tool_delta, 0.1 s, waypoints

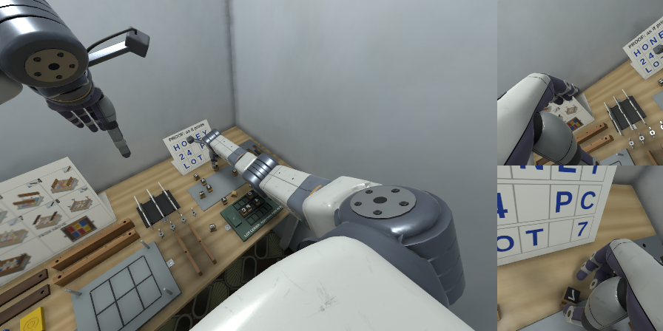R -169 696 660, -12 98 -16, 9 17 98, 22, tips 15 21 124, 15 73 126, 6 44 74, -10 40 66, -21 39 60. L -270 245 307, 0 100 0, 65 0 -76, 96, tips 15 12 123, 21 -106 124, 4 -106 125, -13 -107 122, -28 -104 102. Camera 1595, 0 74 68, 100 0 0

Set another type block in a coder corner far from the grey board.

R500500502500500501501t500500500i500500499m500500500r500500500l501499500 L500500501
